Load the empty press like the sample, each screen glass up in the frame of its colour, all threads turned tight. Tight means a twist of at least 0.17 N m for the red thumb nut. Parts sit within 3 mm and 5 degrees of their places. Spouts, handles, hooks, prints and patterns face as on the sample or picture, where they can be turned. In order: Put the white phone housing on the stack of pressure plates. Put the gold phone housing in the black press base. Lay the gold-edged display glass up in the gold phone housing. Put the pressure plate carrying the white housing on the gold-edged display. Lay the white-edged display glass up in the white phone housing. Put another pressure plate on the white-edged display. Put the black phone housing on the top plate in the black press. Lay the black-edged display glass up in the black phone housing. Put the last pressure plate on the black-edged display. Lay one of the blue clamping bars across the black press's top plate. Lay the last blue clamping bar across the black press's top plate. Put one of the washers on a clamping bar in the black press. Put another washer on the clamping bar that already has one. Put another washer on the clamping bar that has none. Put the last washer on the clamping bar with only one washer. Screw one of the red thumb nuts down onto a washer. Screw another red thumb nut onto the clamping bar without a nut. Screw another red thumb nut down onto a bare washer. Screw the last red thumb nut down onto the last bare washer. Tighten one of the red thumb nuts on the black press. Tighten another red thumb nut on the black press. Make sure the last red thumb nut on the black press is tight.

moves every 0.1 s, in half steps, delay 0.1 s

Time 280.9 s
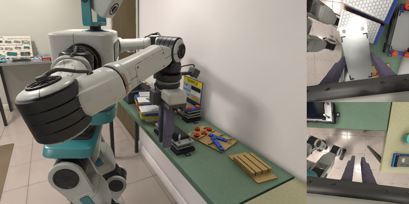C523 R509583377500600500535500406020e464531319 L517590471500600501577500563080e505527544

L529510397497528499500
L525524417497522499500
L516536451497514499500
L507540483
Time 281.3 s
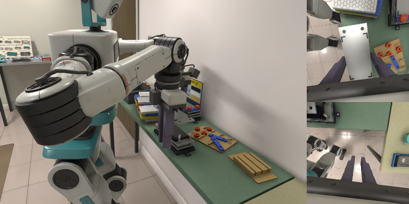C523 R509583377500600500535500406020e464531319 L522593448499600501589500546080e510529522

L504526501
L503508503500500500500
hold
hold
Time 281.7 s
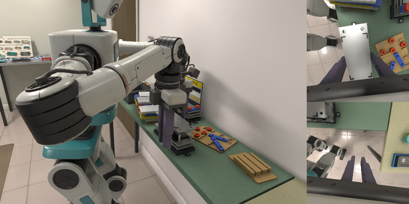C523 R509583377500600500535500406020e464531319 L523599446500600500590500543080e511532520

L501512502
L501524502
L501524502500498500500
L501516502
